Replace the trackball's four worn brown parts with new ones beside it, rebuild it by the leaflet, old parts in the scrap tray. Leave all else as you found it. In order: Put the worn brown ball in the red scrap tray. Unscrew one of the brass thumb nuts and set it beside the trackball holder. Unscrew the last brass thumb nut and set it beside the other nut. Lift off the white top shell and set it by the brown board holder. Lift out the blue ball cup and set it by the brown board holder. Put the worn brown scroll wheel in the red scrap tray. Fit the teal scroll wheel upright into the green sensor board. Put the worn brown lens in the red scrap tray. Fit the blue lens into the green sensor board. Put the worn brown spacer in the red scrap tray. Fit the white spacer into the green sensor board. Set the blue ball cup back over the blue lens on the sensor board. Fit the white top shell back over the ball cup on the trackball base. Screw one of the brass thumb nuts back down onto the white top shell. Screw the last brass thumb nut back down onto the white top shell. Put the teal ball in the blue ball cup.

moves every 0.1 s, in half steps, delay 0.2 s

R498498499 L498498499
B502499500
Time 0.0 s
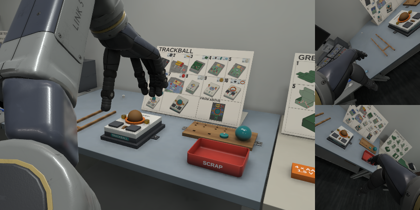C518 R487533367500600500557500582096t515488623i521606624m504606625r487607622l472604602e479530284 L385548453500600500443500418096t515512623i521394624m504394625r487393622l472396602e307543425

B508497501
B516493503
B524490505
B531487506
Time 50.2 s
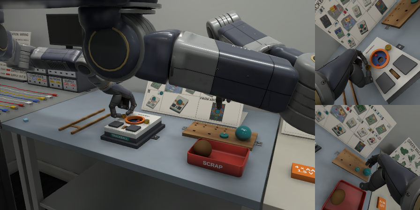C518 R549556432500600500547500588063t515508624i524585625m507586626r490540566l479540559e555522334 L470582465499600500426499433012t517472607i519435608m506455562r490457556l478458551e380531479

L502496501499574498500m500500506r500503504l501501506
L502496501499568498500m500500506r500502504
L502496501499566498500m500501505l501500504
L500498500501564498500l500500502
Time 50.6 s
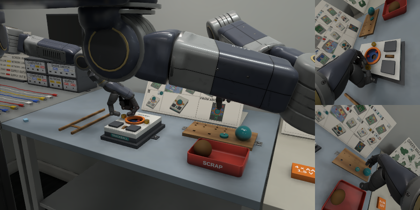C518 R549556432500600500547500588063t515508624i524585625m507586626r490540566l479540559e555522334 L470581465499600500401499489011t517471606i518435608m506456570r490460561l478461556e370516480

L501498498501566498500r500500502e518522503
L501498498499570498500m500500501
L501498496498582499500r500499501e541536508
L501500496500594500500r500499501
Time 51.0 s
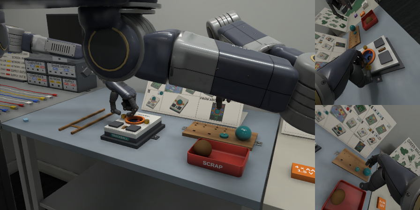C518 R549556432500600500547500588063t515508624i524585625m507586626r490540566l479540559e555522334 L471581465500600500410500543011t517471606i518435608m506457574r490461565l478461559e372517480

L501498496501604498500e588516514
L500500494501608498500
L499500496502610501500e615496505
L499502496502612501500
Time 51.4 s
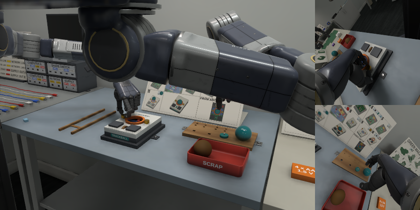C518 R549556432500600500547500588063t515508624i524585625m507586626r490540566l479540559e555522334 L471581465501600500454501589011t517471606i518435608m506457574r490460566l478460559e384522482

L497502495502612501500e614480490
L497502497502610501500t500498500i500503500
L496502499502594501500t500495500i500505500e580478482
L496502499502570501500
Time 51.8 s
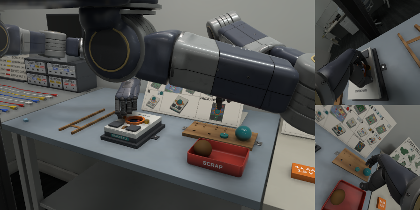C518 R549556432500600500547500588063t515508624i524585625m507586626r490540566l479540559e555522334 L471581464501600499544501590010t517471606i518435608m506457574r490460566l478460559e412519481

L496500501502540501500t501500500i501505500
Li500502499
L496502501502502501500t501498499i501503498m500500498r500500498l500500499
Lt500496498i501503497m500500497r500500497l501500497
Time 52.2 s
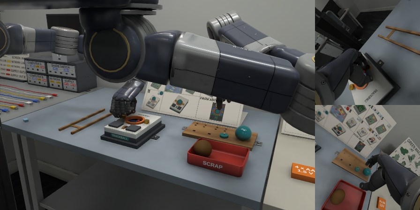C518 R549556432500600500547500588063t515508624i524585625m507586626r490540566l479540559e555522334 L471582464500600499572501570007t518470606i518439609m506457574r490460566l478460559e419517479

L498500499t500498499i500501499m500500497
Lt500497499i500503499m500500497r500500497
L498498499500492500500t500498499m500500497r500500497l500500498
L498500499501470498500m500500497
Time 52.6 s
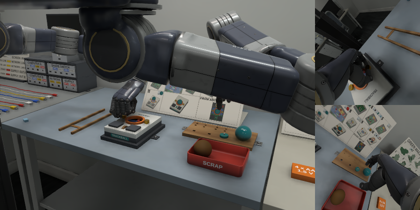C518 R549556432500600500547500588063t515508624i524585625m507586626r490540566l479540559e555522334 L471582464500600500572500570005t518468606i518439607m507457571r490460563l479460556e419517479

L498500499501442498500t500499499m500500497r500499498l500499498e463510512
L498500501500416500500
L498500501500396500500t500498499i501504498m500499498e414520516
L498500501500388500500t500497499i501505498m500499498r499499498l500499499
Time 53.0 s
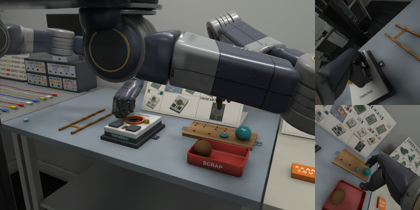C518 R549556432500600500547500588063t515508624i524585625m507586626r490540566l479540559e555522334 L471582464500600500539500592005t517468606i518439608m507457567r491459560l479460554e411519481

L498500501498388499500i501506498m500499498l500499498e392516505
L498500501499388498500t501496498m500499497r500499498
L497500503501390498500t501495498i501507497r500499498l500500498e392500491
L495500503500392500500r500499498
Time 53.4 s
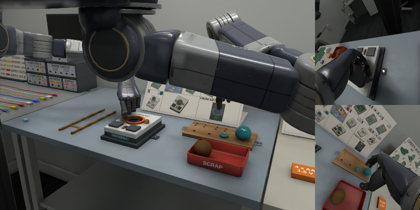C518 R549556432500600500547500588063t515508624i524585625m507586626r490540566l479540559e555522334 L471582465500600500458500591006t517468606i518439608m507455565r490458558l478458552e388522482

L496500501500398500500e424460490
L496500501501416498500e454442494
L496500501501434498500e480436498
L496502501500440500500
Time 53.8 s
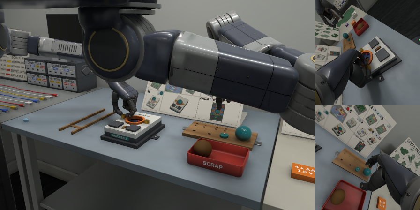C518 R549556432500600500547500588063t515508624i524585625m507586626r490540566l479540559e555522334 L471582465500600500408500539006t518468606i518439608m507455563r490458556l478459551e373515481

L496502499500442500500e502452501
L495502496500444500500e498496499
Re501500502 L495502496500444500500e489554497
L496502499500444500500e490592493
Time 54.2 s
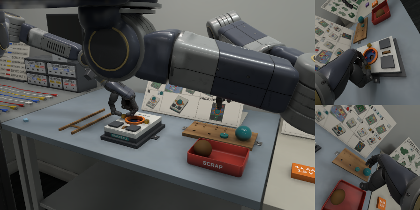C518 R549556432500600500547500588063t515508624i524585625m507586626r490540566l479540559e555522334 L471582465500600500400500502006t518468606i518439608m507455563r490458556l478459551e372505481

L496502499500434500500e507600492
L494502498500416500500
L496502499502404501500
L497502497501396502500e601560505
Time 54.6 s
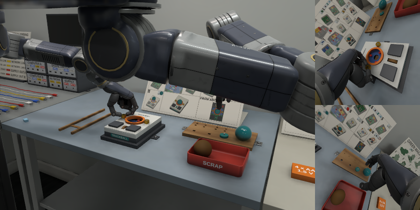C518 R549556432500600500547500588063t515508624i524585625m507586626r490540566l479540559e555522334 L470582465500600499414500448006t518468606i518439608m507455563r490458556l478459551e373525479

L497502497499396502500t500497499i501504498
L497502497500416500500t500499500i500501500e594538493
L497500497501448502500t500501500i500499500
L496500499501498502500t501503500i500497500
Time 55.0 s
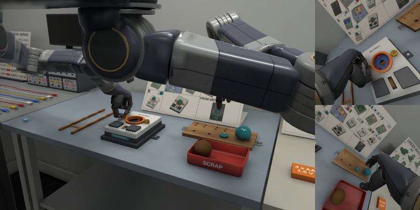C518 R549556432500600500547500588063t515508624i524585625m507586626r490540566l479540559e555522334 L470582465501600499463500407006t518468606i518439608m507455563r490458556l478459551e389534479

L498500501501544502500t500504500i499496500
L498498501500580500500e412460507
L498496499500600500500m500500501
L498496499500604500500m500501505r500501504l501502503e401442497
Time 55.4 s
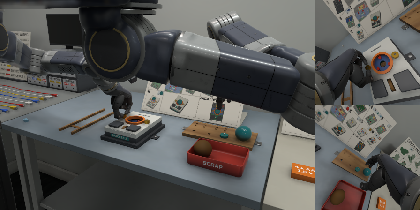C518 R549556432500600500547500588063t515508624i524585625m507586626r490540566l479540559e555522334 L470582465500600500455500411011t518471606i518436608m507455563r490458556l478459551e391535479

L501496498500600500500m500502507l501502506
L500496500499586498500m500502508r500503504l500501504e456422499
L500496500499572498500m500500506r500501505l500500502
L500496500499564498500r500501505l500500502
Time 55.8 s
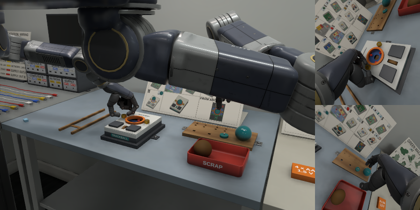C518 R549556432500600500547500588063t515508624i524585625m507586626r490540566l479540559e555522334 L470581465499600500406499465012t517472606i517435608m507456569r490459560l479461555e372523479

L502498501499564498500i500500499r500499503
L502498501501564498500r500500502
L502498499501564498500m500500501l500500502e511552499
L501498498500570500500r500500501e520576498
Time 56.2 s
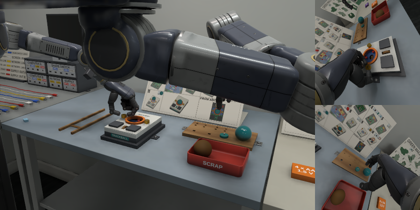C518 R549556432500600500547500588063t515508624i524585625m507586626r490540566l479540559e555522334 L471581465500600500402500519012t517472606i517435608m507456573r490460565l478461558e370513480

L499498496500584500500
L499500496500598500500l501500501
L501500496500608500500
L499500496500612500500e609494514
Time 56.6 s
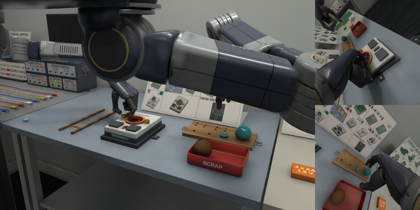C518 R549556432500600500547500588063t515508624i524585625m507586626r490540566l479540559e555522334 L471581465500600500424500565012t517472606i517435607m507456574r490460566l478461559e375524480

L499500496500612500500e612476509
L499500496502610501500t500497500i500503500e615468501
L497502495502612501500t500495500i501505500e611468492
L497502497502610501500
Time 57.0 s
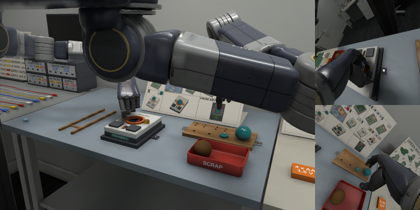C518 R549556432500600500547500588063t515508624i524585625m507586626r490540566l479540559e555522334 L471581464501600499507501600011t517472606i517435607m507456574r490460566l479461560e402522482

L496502499502590501500t500501500i501505500
L496504499502564501500i499500500e554474487
L496502501504518501500t500499499i500502499m500500499r500500499l500500499e518470497
L498500501504470501500t500495498i500502498m500500497r500500497l500500497e486484506
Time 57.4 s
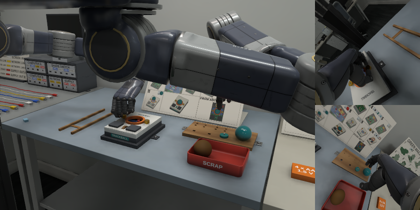C518 R549556432500600500547500588063t515508624i524585625m507586626r490540566l479540559e555522334 L471582463500600498567501574008t518471607i518440608m507456574r490460566l479461560e418518479

L497500503502428501500t500496498
L499500504500404500500t500496499i500504499m500500497r500500497e424516517
L497500503500392500500t501496499i501505499m500500497r500500497l501499498
L497500503501390498500t501496498i501506498m500500497l501499498
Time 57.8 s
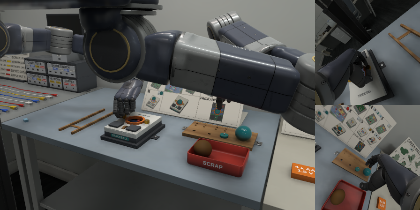C518 R549556432500600500547500588063t515508624i524585625m507586626r490540566l479540559e555522334 L471582464500600500538500593005t517468606i518440607m507456572r490460563l479461557e413517481

L497502503501390498500t501495498m500500497r500500497l501499498
L497502503500388500500m500500497r500500497l500500498e391508494
L497502503500388500500m500500497l500500498
L495502503500392500500m500500497r500499497l500500498e410472487
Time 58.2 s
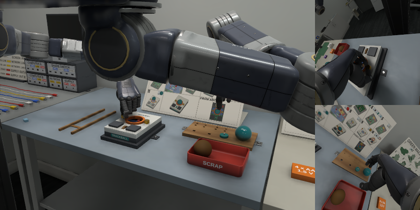C518 R549556432500600500547500588063t515508624i524585625m507586626r490540566l479540559e555522334 L471582465500600500458500591005t518468606i518440607m507456568r490460560l479460555e391521483

L496500501501408498500
L496502501501426498500m500499498l500499498
L496502501501434498500e484444497
L496502501500438500500m500499498r499499499e504422501
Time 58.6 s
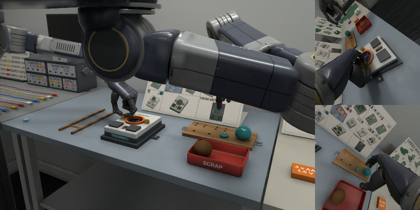C518 R549556432500600500547500588063t515508624i524585625m507586626r490540566l479540559e555522334 L471582465499600500408499540005t518468606i518440607m507456565r491459557l479460552e374515481

L496502499500444500500
L497502497500450500500
L495502496500450500500r500498499
L494502498500446500500
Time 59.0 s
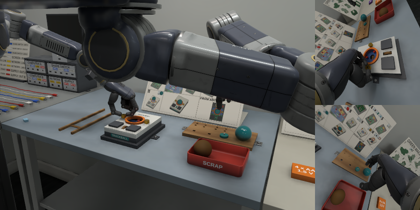C518 R549556432500600500547500588063t515508624i524585625m507586626r490540566l479540559e555522334 L471582465500600499400500492006t518468606i518440607m507455562r490458556l478459551e374501481

Re501500504 L496502499502430501500e517564507
L496502499502412501500
L497502497502400501500e578568511
L497502497502394501500
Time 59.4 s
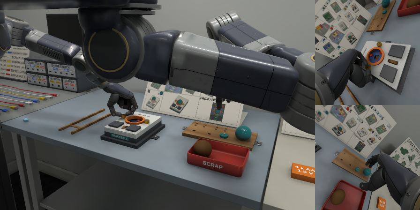C518 R549556432500600500547500588063t515508624i524585625m507586626r490540566l479540559e555522334 L470582465500600499418499443005t518468606i518440607m507455562r490457556l478459551e377513482

L497502497502390501500e617556500
L497502497501390502500
L497502497501408502500e600526486
L497502497501432502500e573490493
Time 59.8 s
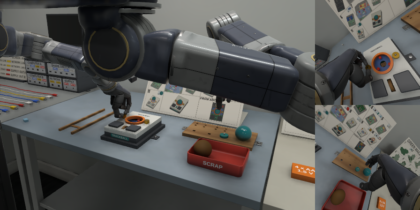C518 R549556432500600500547500588063t515508624i524585625m507586626r490540566l479540559e555522334 L470582465501600499474499403005t518468606i518440607m507455562r490457556l478459551e393522482

L497500497501460502500
hold
hold
L498494499e503484503
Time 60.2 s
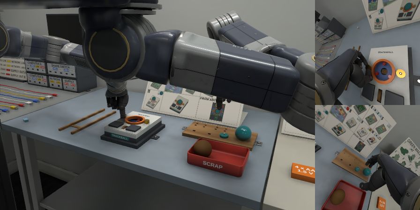C518 R549556432500600500547500588063t515508624i524585625m507586626r490540566l479540559e555522334 L470581465500600500517500401005t518468606i518440607m507455562r490457556l478459551e409525480

L498486499e505474504
L498482499e503470505
L498484499e503474503
L498490499e503476503
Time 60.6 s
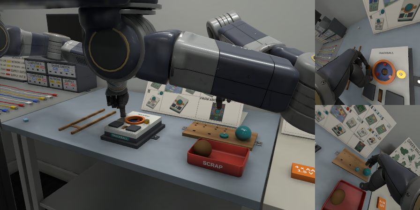C518 R549556432500600500547500588063t515508624i524585625m507586626r490540566l479540559e555522334 L470579465500600500517500401005t518468606i518440608m507455562r490457556l478459551e410520481

Le503476503
L496496499
Le502484501
L498498499
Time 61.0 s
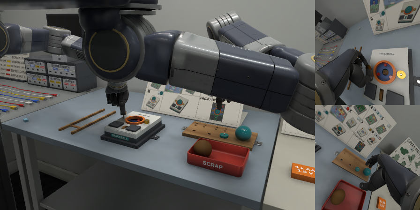C518 R549556432500600500547500588063t515508624i524585625m507586626r490540566l479540559e555522334 L470578465500600500516500401006t518468607i518440608m507455562r490457556l478459551e411516481

hold
hold
hold
L496500501500504500500e495488503
L493500504500510500500e488476505
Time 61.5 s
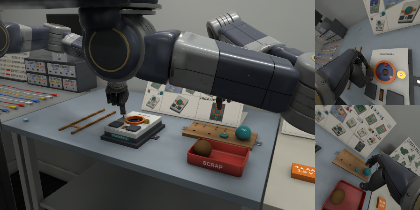C518 R549556432500600500547500588063t515508624i524585625m507586626r490540566l479540559e555522334 L470578465500600500517500401006t518468607i518440608m507455562r490457556l478459551e412514481

L488498511501520498500e473474506
L487498515501528498500
L484496518500534500500
L484496520500538500500
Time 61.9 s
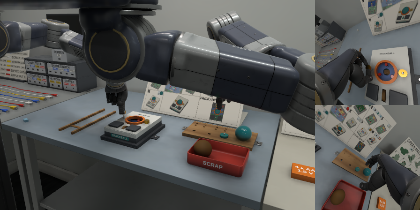C518 R549556432500600500547500588063t515508624i524585625m507586626r490540566l479540559e555522334 L469578466500600500508500400006t518468607i518440608m507455562r490457556l478459551e409511482

L484498520500540500500e434478505
L484498520501540498500e435476499
L483498522501538498500e430476498
L484498520498538499500e433482492
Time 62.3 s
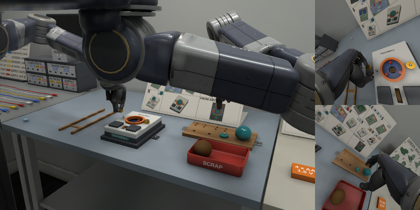C518 R549556432500600500547500588063t515508624i524585625m507586626r490540566l479540559e555522334 L466578470500600500481500402006t518468607i518440608m507455562r490457556l478459551e396506484

L484498520500538500500e434482491
L484496520501538498500e438480485
L484496520501538498500
L484498520500538500500
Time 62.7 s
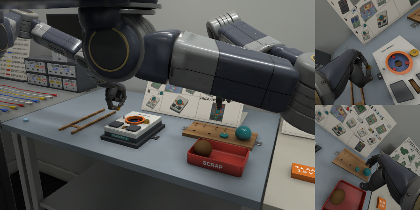C518 R549556432500600500547500588063t515508624i524585625m507586626r490540566l479540559e555522334 L462578476500600500450500413006t518468606i518440608m507455562r490457556l478459551e378500482

L485500521500538500500
L486504519499534498500
L490524514499526498500e478500491
L491548508500518500500e496524501
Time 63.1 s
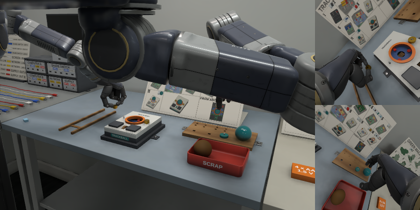C518 R549556432500600500547500588063t515508624i524585625m507586626r490540566l479540559e555522334 L460577480500600500430500429006t518468606i518440608m507455562r490457556l478459551e370497479

L495560503e502542507
L498558499t501497498i501505498
L501544498t500499499i500502499
L498530499t500501500i500499500
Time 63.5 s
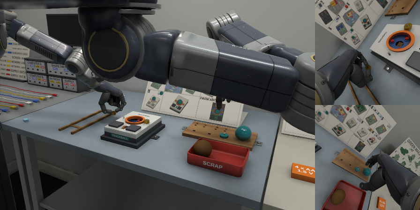C518 R549556432500600500547500588063t515508624i524585625m507586626r490540566l479540559e555522334 L458588482500600500420500440006t518468606i518440608m507455562r490457556l478459551e367504479

Lt500502500i500498500
Lt500505502i500496500
L498502499t499505501i499496500
Lt499505500i499494500m500501505r500502504l500500503
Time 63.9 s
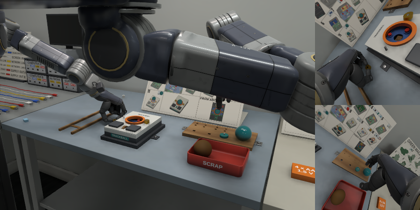C518 R549556432500600500547500588063t515508624i524585625m507586626r490540566l479540559e555522334 L458593482500600500420500439007t518468606i518438608m507455562r490457556l478459551e367508479

Lm500502507l500501503
L499498498m500502508r500502507l501502506
L499496498m499500506l500501504
L499486498m499500505l500500503
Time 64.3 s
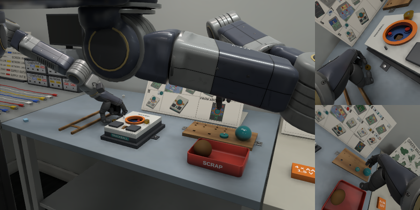C518 R549556432500600500547500588063t515508624i524585625m507586626r490540566l479540559e555522334 L458594482500600500421500439015t517474607i517432608m507456566r490458559l478459553e367508479

L498472499r500500502l500500502
L498448499500502500500m500500502r500500502
L501426496500504500500r500500502e502426492
L509414492500508500500l500500501e497428489
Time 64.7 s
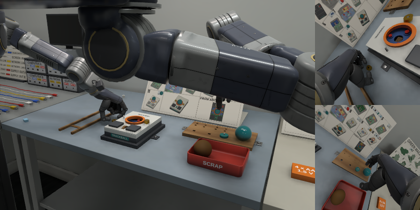C518 R549556432500600500547500588063t515508624i524585625m507586626r490540566l479540559e555522334 L458589482500600500421500439016t517475607i517431608m506457574r490459564l478460558e366503478

L515414486500516500500t500499500i500501500r500501501e487462488
L523436480500526500500e489492495
L528462475501532498500l501501501e501510502
L533484472501534498500
